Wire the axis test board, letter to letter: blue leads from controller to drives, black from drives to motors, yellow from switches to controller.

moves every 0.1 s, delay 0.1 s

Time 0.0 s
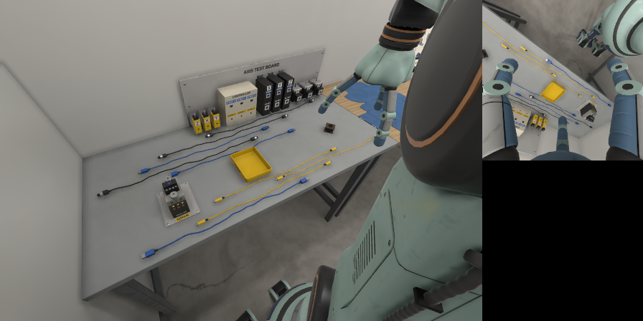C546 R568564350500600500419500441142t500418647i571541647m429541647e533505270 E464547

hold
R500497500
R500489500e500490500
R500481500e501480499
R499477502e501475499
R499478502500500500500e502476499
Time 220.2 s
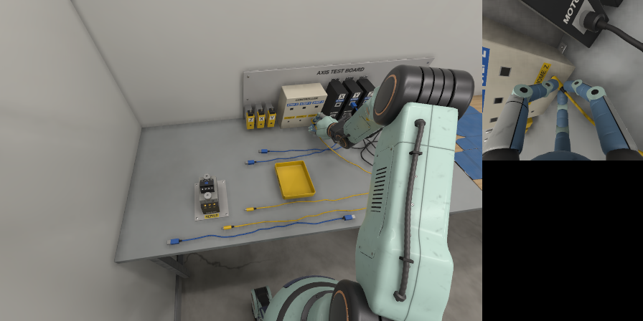C553 R585658422487558580509581443009t500484647i508505647m489506647e573551324 E492554

R499499502t500514493i485492489m519489489
R499500503499500500500t500518491i480489484m524487485
R499500505
R499501506t500517490i478487483m524486482
R499501507t500518490i476486481m526484480
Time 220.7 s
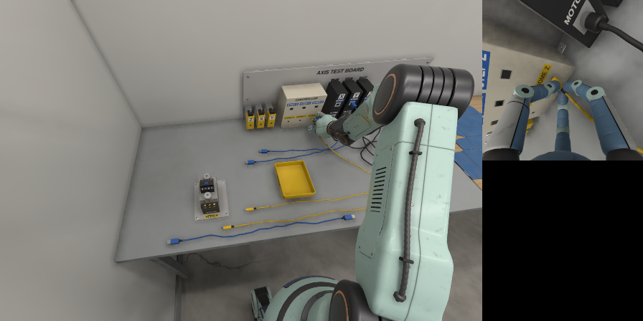C553 R584658423488560579509580441005t500488645i508505646m492506646e573551325 E492554

R499501508t500520488i473484478m528482477
R499501508
R498501508
R498502509
R499502510
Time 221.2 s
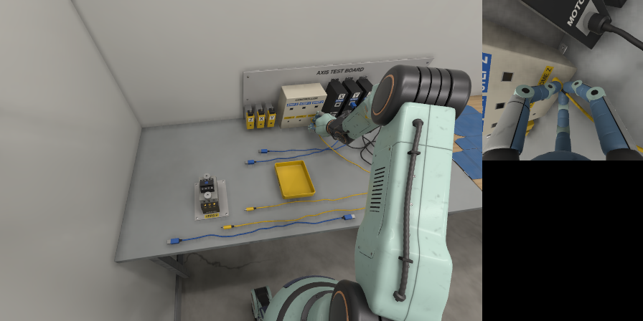C553 R584658424488560579509580441004t500489644i507506646m492507646e572552325 E492554

R499502510
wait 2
R499502508t500516491i477485481m525483480
R499502505t500506496i489492491m512490490
R500502503t500495501i505501499m496500498
R500502501t500491502i510504501m490504500
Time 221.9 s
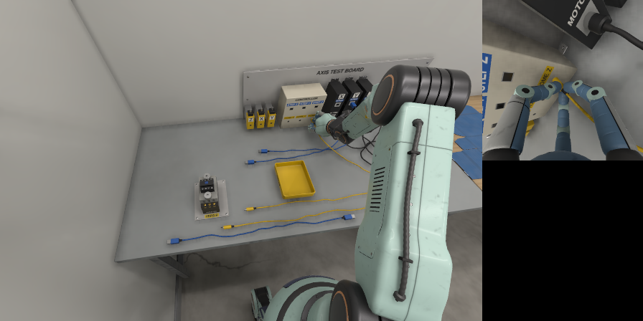C553 R584658424488560579509580441005t500488644i508506645m492507646e572551325 E492554

R500501499t500490502i511505501m489504501
R501501497t500491503i509504502m491504502
R501499496t500497501i503502501m496501501
R501497494t500501500m500500501
R501492489i499500500m501500500
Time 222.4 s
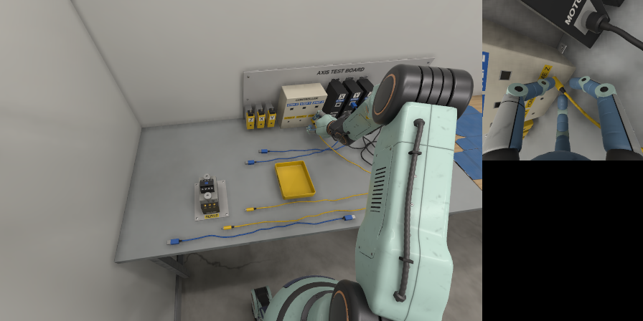C553 R584658422488560579509580441028t500477647i519511647m481511647e573550324 E492554

R500487483m501500500
R494484472500499500500
R486484461498496500500
R478486454496490499500
R472489452494485499500t500501500i499499500m501499500
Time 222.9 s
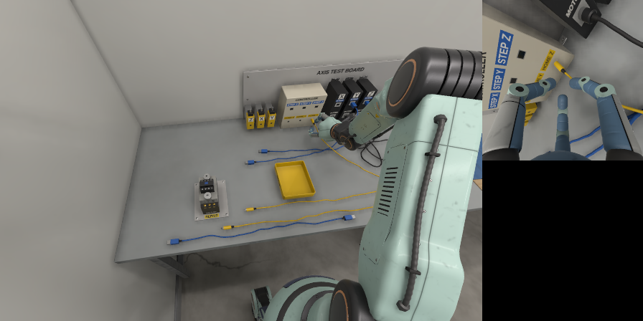C553 R580650407485561578512579440026t500479647i518511647m482511647e571537315 E492554

R470493455492480498500t500506497i492495496m508495496
R470496459491476496500t500503500i497498500m503498500
R470498462490474495500t500508497i490494495m510494495
R471498463490473495500t500499502i502501502m498501502
R471498463491474494500t500506497i492495496m508495496
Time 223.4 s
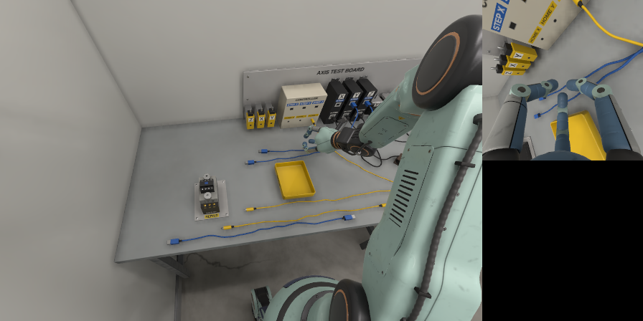C553 R563648384462573557542568440011t500486645i511506644m489506644e568527306 E492554

R471498464492474493500t500497502i505503503m495503503
R470498464492474492500m496502502
R470499464493474492500
R471498464494474491500
R470498463495474491500t500499500
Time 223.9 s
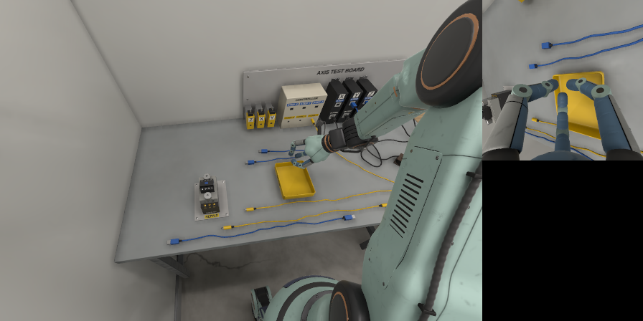C553 R547647363454585525575552460018t500483647i515508647m485508647e560521300 E492554

R470498465496475491500
R469499463497474490500
R466499460498475490500
R464500457499477491500
R464504457500483493500
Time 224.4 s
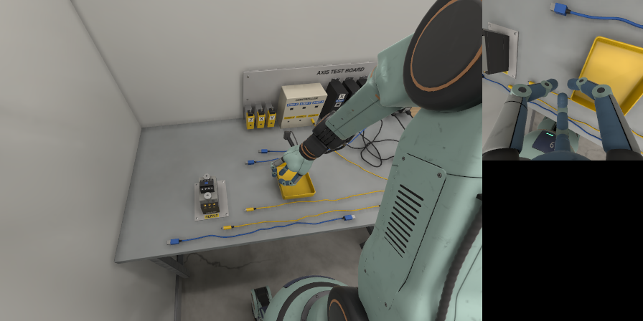C553 R530647341465594501594535498019t500483647i515509647m485508647e549515291 E492554

R466509458500489496500
R473515467499495498500
R480520478
R488521489
R496517496
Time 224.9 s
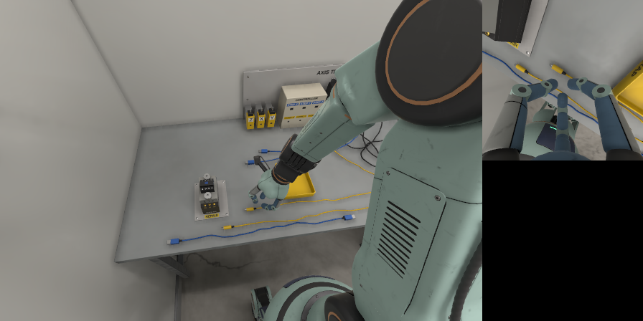C553 R515654324471596496595529511019t500483647i515509647m485508647e541516292 E492554

R499510499
hold
hold
hold
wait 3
R494504503500499500500
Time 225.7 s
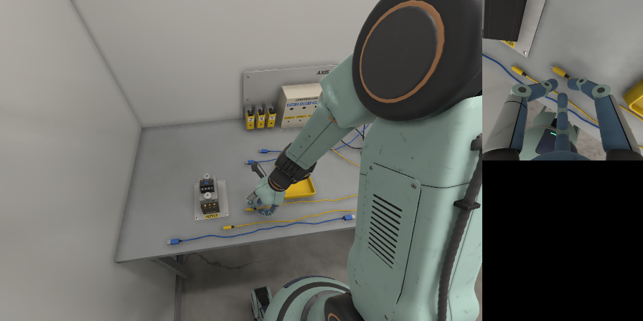C553 R514658323471596496595530511019t500483647i515509647m485508647e540517294 E492554

R489508505500497500500
R489511505500497500500
R492512503501498500500
R494511501
R496508499500499500500
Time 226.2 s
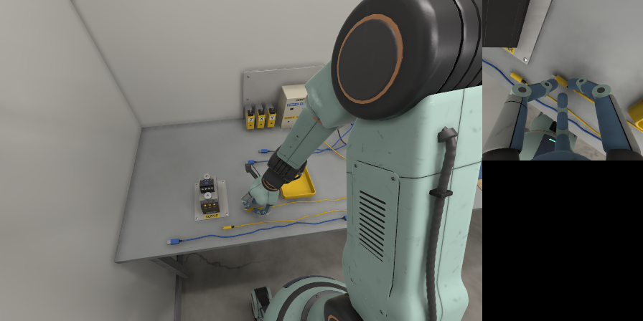C553 R510663325471596496594529515019t500483647i515509647m485508647e536522300 E492554

R498506499
R500505500
R500503500
hold
hold
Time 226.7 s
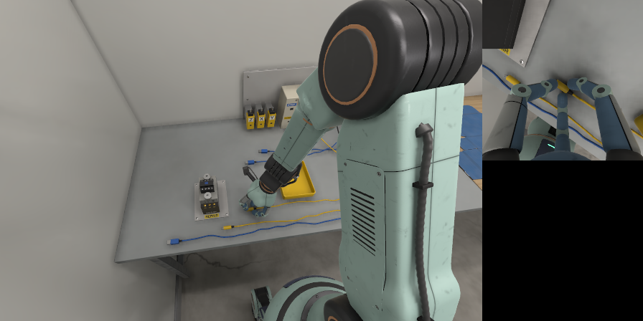C553 R509666325471596495594529515019t500482646i515509647m485508647e535523301 E492554

hold
R499501500
R497502500
R496502500
R497502500
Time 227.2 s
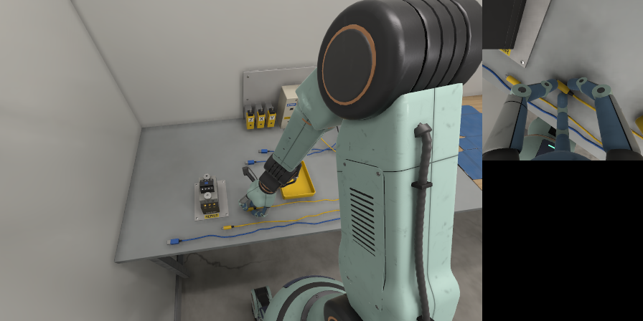C553 R508666325471596495594529515019t500483646i515509647m485508647e535523302 E492554

R497502500
R497501499i496497500m505498500
R497501499
Ri496498500m505498500
R498501500i499500500m501499500
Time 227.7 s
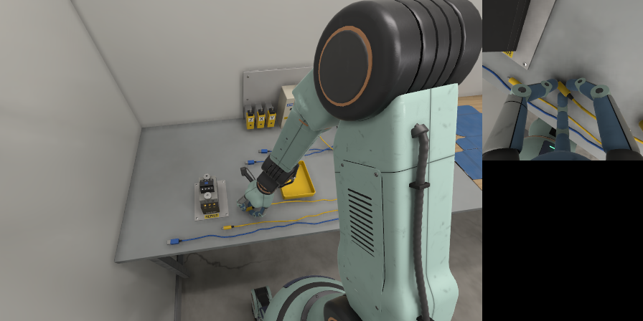C553 R507666324471596495594529515014t500483646i513507647m488507647e534523301 E492554

Rt500504498i495498497m504497497
R498501500t500507497i491496495m508495495
R498501500t500508497i490495495m509495495
hold
Rm509495495
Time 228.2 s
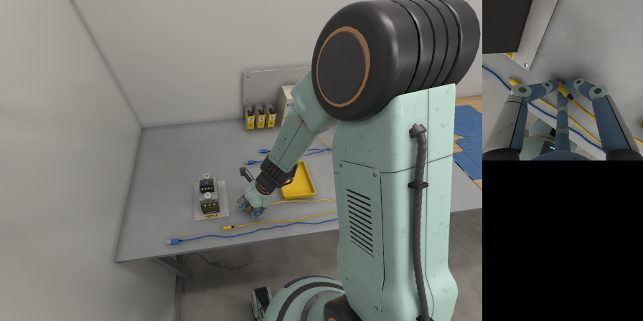C553 R506666324471596495594529515011t500485646i511506646m489506646e534523301 E492554

R500498500t500505498
R500496500
R500494500
R500492500m510497495
R500490500i491498495
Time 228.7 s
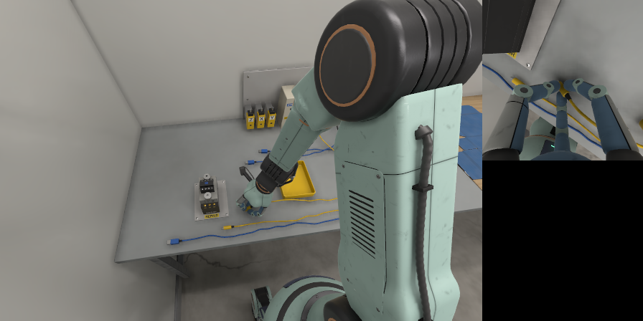C553 R506664324471596495594529515009t500487645i511504646m488505646e534522299 E492554

R500487500t500502499m511498495
R500485500
R500485500
R500487500i490499496
R500490500t500501500m511498495
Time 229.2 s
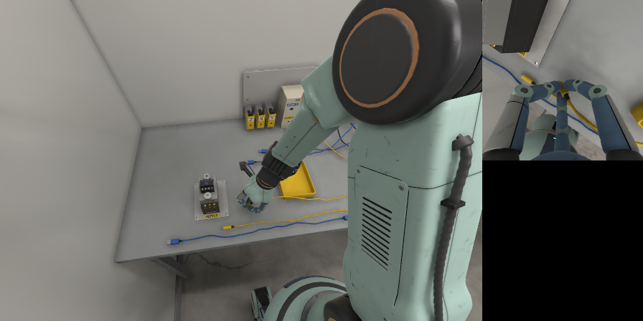C553 R506656324471596496594529515008t500488644i511504645m489505646e537517293 E492554

R500495500
Ri489499495
hold
hold
R508490500t500504498i484496492m516496492
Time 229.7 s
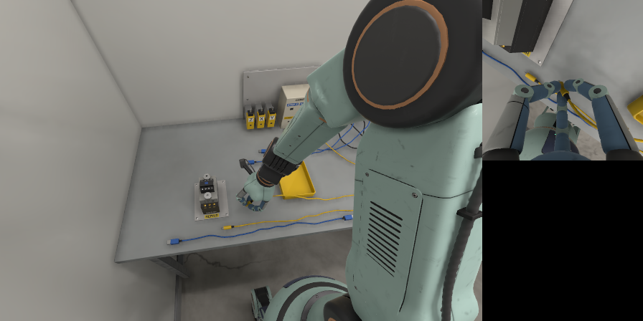C553 R506655324471596495594529515008t500488645i511505646m489505646e537516292 E492554

R516478501t500507496i482495489m519494489
R525468501500502501500i481495489
R532461501500503501500m520494489
R536457501499505502500t500505498
R539454501499507503500
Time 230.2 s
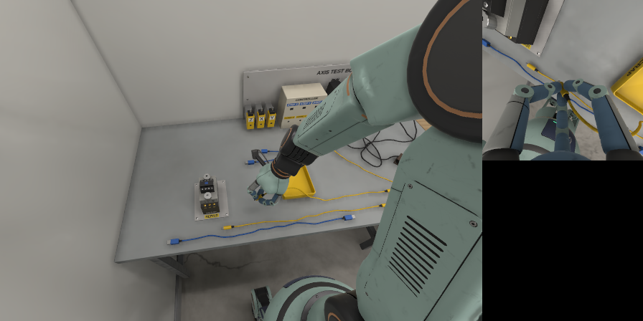C553 R518639325469595497594531512007t500489644i510505645m489505646e547507275 E492554

R542456502499509505500m519495489
R545460502499511506500
R549465503500514507500t500504498m520495489
R553471502500516508500i481496490
R556478502500517508500
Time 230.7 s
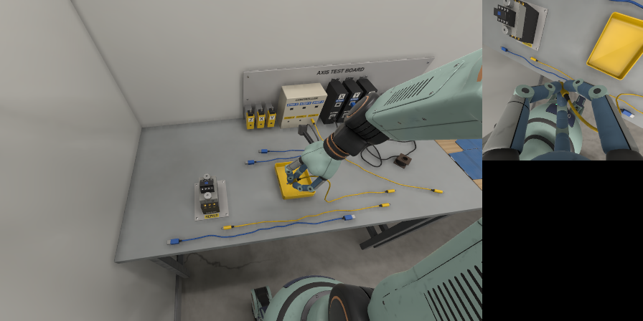C553 R543617326458591505590542492007t500489644i510505645m489505646e551503259 E492554

R558484503501518508500
R560491503502519509500i480496489m520495489
R562496503503519509500
R563499505504518508500t500503498
R562501509504518508500i481497489m520496489
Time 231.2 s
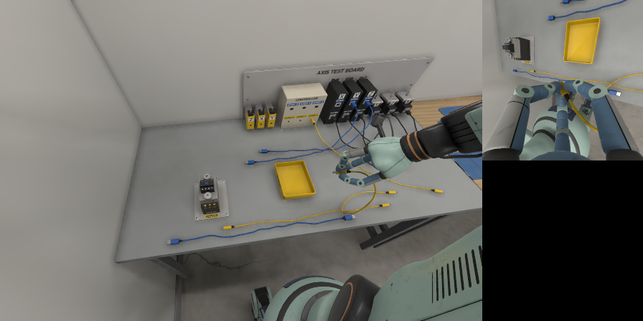C553 R575610327448582524575557466007t500489644i510505645m489505646e560505265 E492554

R555502520504518508500
R546502533505519507500t500503499i480497489
R525502546506519507500
R503502555507519507500t500502499
R486503557507519506500
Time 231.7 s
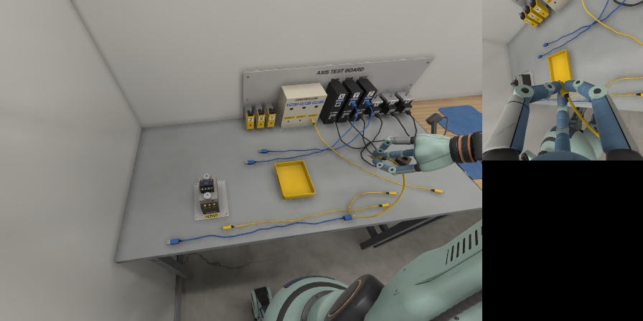C553 R597610344449571549550571450007t500489644i510505645m489506646e574511276 E492554

R477505556508519505500
R474512554509519505500
R474520551509519505500
R476527546508518504500m521496488
R478535543508518503500
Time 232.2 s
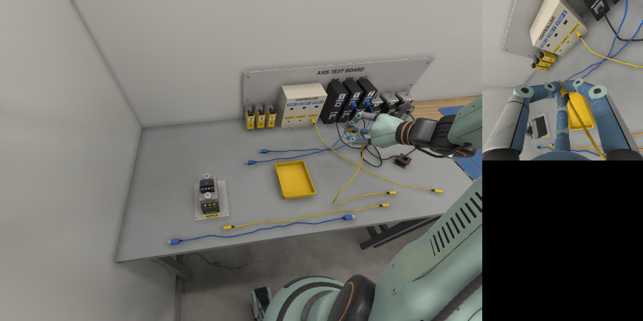C553 R585616375463557574525582449007t500489644i510505645m489506646e572515287 E492554

R481542538507516502500t500501499i480498489
R481548534507515502500
R482551533506512502500
R484552534505510501500t500501500i480497489
R485549536503508500500
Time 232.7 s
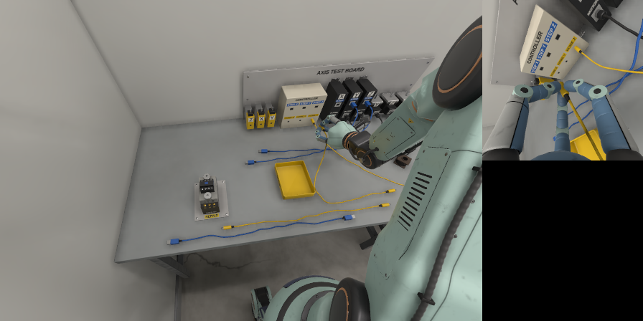C553 R576639395481546587509589455007t500489644i510505645m489506646e571533311 E492554

R486544537502505500500
R488532535501503500500
R491523533
R493514526
R495508519
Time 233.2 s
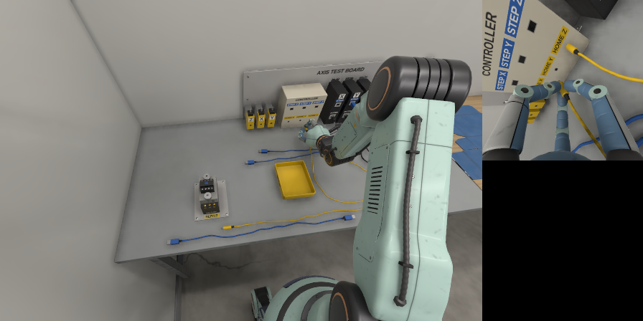C553 R571656414487543589505590457007t500488644i510505645m489506646e567550325 E492554

R498504510
hold
hold
hold
hold
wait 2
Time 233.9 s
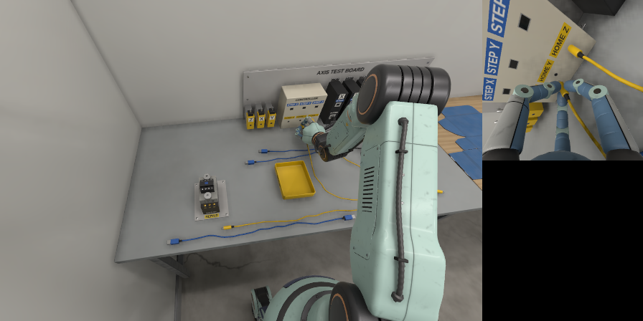C553 R570658418488543589505590457007t500488644i510505645m489506646e566552326 E492554

R500500503499497499500
R501499506497495498500
R501499507496494498500
R501499506496494498500
R501500505
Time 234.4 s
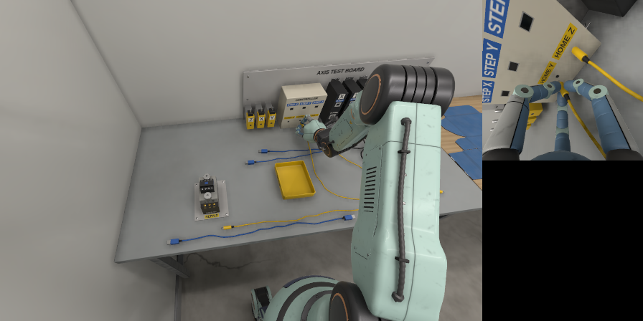C553 R570657420481548586512588453007t500488644i510505645m489506646e568552326 E492554

R500500505
R499500504500499500500
R499500504
R500500503
R499500503
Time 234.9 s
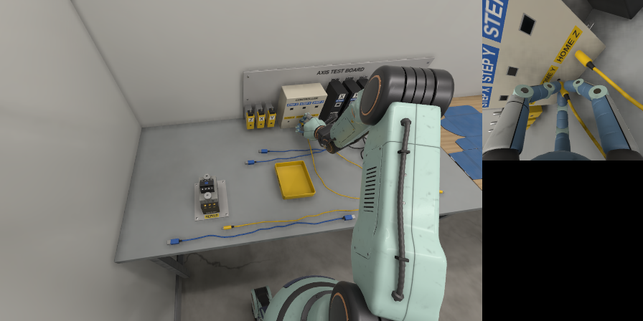C553 R570658422480549585513587453007t500489644i510505645m489506646e568553326 E492554

R499500504
R499500504
hold
hold
hold
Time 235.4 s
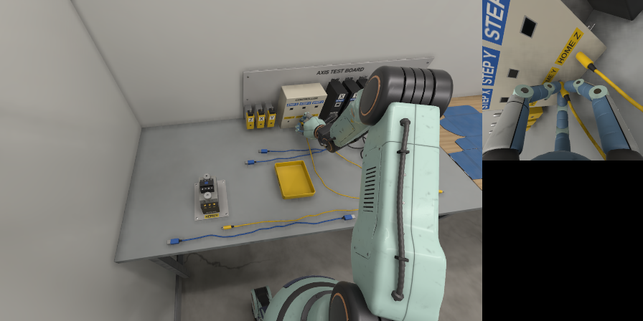C553 R570657423480549585513587453007t500489644i510506645m489506646e568553326 E492554

R499501500
R500501497
R500501494
R501500492
R501500492
R501500493
